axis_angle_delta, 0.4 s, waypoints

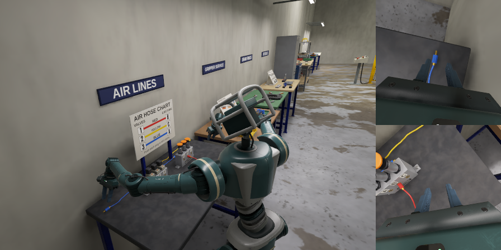R 610 -255 1043, 45 0 -89, 1 -100 1, 38. L 526 570 931, -16 37 -91, 91 42 1, 38. Base. Camera -544 636 1726, 80 -48 -36, -53 -85 -5

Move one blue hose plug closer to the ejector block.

right position: 0.0 0.0 0.0; rotation: 0.34 0.45 0.82 0.2
left position: -1.3 0.7 -5.8; rotation: 0.16 -0.47 0.87 0.9
base: 0.0 0.0 0.0
